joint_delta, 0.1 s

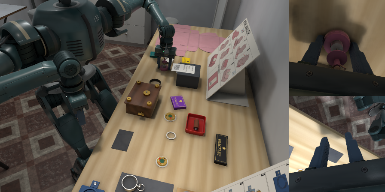R joints 90 62 -81 134 -83 97 2, 321 -215 133, 0 0 -100, -94 33 0, 31. L joints 79 107 -100 135 -102 73 -38, 237 406 13, 0 -1 -100, -92 -39 0, 50. Torso joints 326. Base. Camera 804 -472 646, -48 60 -63, 77 64 2

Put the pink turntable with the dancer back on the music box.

L500500500500500500500496 B500500500
